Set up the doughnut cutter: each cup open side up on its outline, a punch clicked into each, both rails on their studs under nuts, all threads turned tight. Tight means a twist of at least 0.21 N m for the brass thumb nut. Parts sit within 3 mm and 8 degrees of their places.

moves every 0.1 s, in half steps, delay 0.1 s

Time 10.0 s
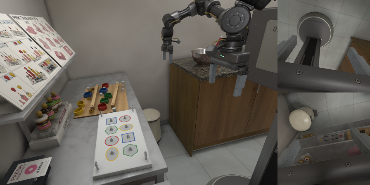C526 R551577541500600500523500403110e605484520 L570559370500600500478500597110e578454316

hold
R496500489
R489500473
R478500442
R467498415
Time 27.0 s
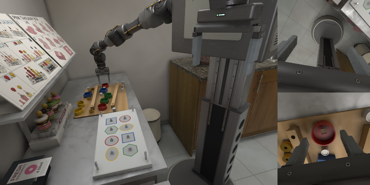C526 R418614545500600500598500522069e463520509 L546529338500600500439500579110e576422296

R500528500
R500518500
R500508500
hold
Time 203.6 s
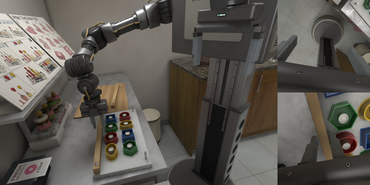C526 R444607392500600500599500517032e444515446 L546529338500600500439500579110e577422297

R502498616e498484608
R505500619501504498500
R505500619501504498500
R505500619500504500500
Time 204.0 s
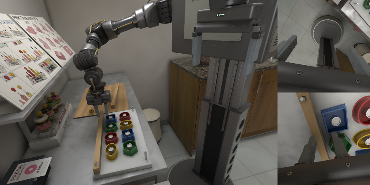C526 R445606414500600500599500514034e443511465 L546529338500600500439500579110e577422297

R503500618500504500500
R505500619500504500500
R503500620500504500500
R503500620500504500500
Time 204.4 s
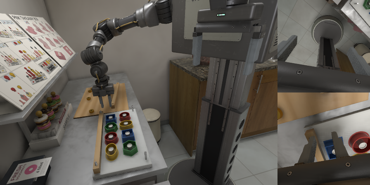C526 R445606436500600500599500512034e448509487 L546529338500600500439500579110e577422297

R503500618500504500500
R504498616501504498500
R503500618501504498500
R503500618500504500500
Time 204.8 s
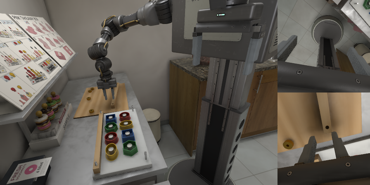C526 R446606459500600500600500509034e457504507 L546529338500600500439500579110e577422297

R505500619500506500500
R503500620
R505500619500504500500
R504506613500504500500
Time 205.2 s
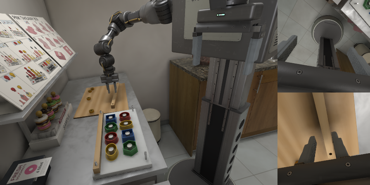C526 R446606482500600500600500506034e468498522 L546529338500600500439500579110e577422297

R503516599
R503528578500504500500
R502534551
R499532526
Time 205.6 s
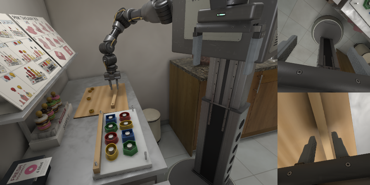C526 R447610500500600500600500503034e475494529 L546529338500600500439500579110e577422297

R500520506
hold
hold
hold
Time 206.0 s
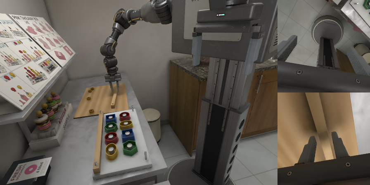C526 R447613502500600500600500503034e475495528 L546529338500600500439500579110e577422297

hold
hold
R497510500
R497518500
R500526500
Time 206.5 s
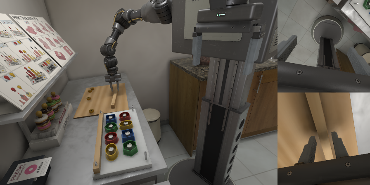C526 R447613502500600500600500503034e474495528 L546529338500600500439500579110e577422297

R500526500
R501526498
R500522500
hold
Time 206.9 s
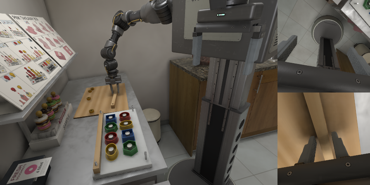C526 R447619502500600500600500503034e472498526 L546529338500600500439500579110e577422297

hold
hold
R500500500500500500466
R500500500
hold
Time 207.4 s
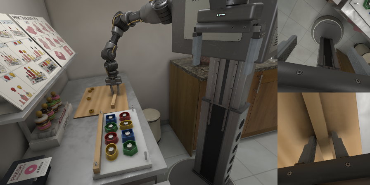C526 R447620502500600500600500503034e472499525 L546529338500600500439500579110e577422297

hold
hold
hold
R500492500
R500480500
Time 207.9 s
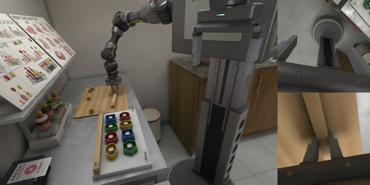C526 R447620501500600500600500503021e471499525 L546529338500600500439500579110e577422297

R500462500
R501444498
R504434493
R505436481
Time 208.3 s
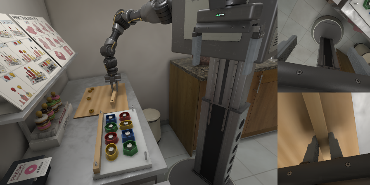C526 R447613502500600500600500503021e474495528 L545529338500600500439500579110e577422297

R510448457500498500500
R517466430500496500500
R523482404
R527492390500496500500
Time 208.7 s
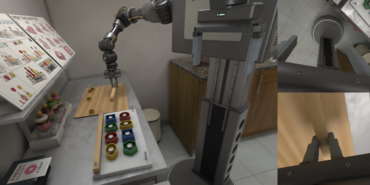C526 R449604492500600500600500505021e476492530 L546529338500600500439500579110e577422297

R530498384500496500500
R531500382500494500500e439534439
R532500381e436534428
R531498382498496499500
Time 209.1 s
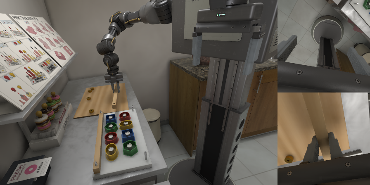C526 R455603470500600500600500507021e467499521 L546529338500600500439500579110e577422297

R535500383498496499500
R535498383498494499500
R538498383500494500500
R540498384
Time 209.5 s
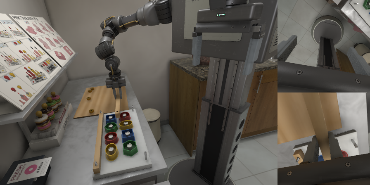C526 R461603448500600500599500510021e455505505 L546529338500600500439500579110e577422297

R544500385500496500500e452530368
R546498387500496500500e455512361
R550498388498494499500e463498349
R553498390498494499500e475494343
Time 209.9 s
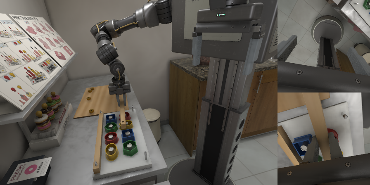C526 R469603427500600500599500513021e446511480 L546529338500600500439500579110e577422297

R558500394e486492342
R563498397500496500500e496492343
R563500407500496500500e510500357
R558502418500496500500e517510384
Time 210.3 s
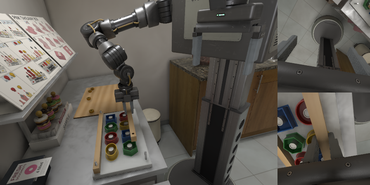C526 R481603406500600500599500516021e442510450 L546529338500600500439500579110e577422297

R546506436e519512412
R530508458500498500500
R518508479
R508506491
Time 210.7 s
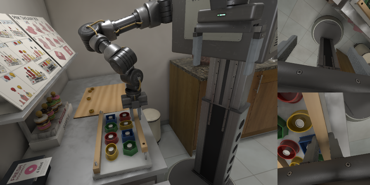C526 R489605395500600500598500518021e446512431 L546529338500600500439500579110e577422297

hold
hold
hold
R500504500
R500512500
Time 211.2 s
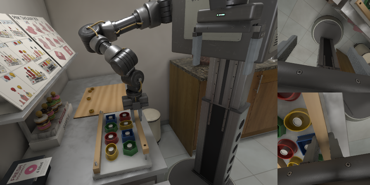C526 R489605394500600500598500518021e446512430 L546529338500600500439500579110e577422297

R499516502
R499514502
hold
hold
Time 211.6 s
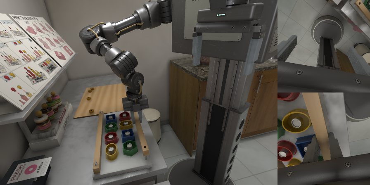C526 R489608394500600500598500518021e447514430 L546529338500600500439500579110e577422297

hold
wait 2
R501508498
R501516498
R500522500
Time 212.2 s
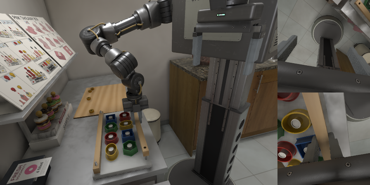C526 R489609394500600500598500518021e447515430 L546529338500600500439500579110e577422297

R500518500
R500512500
hold
hold
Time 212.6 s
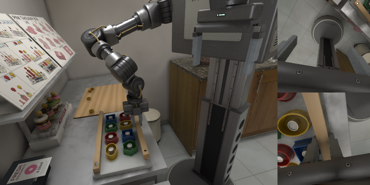C526 R489612394500600500598500518021e448518430 L546529338500600500439500579110e577422297

hold
R500508500
R499518502
R500524503
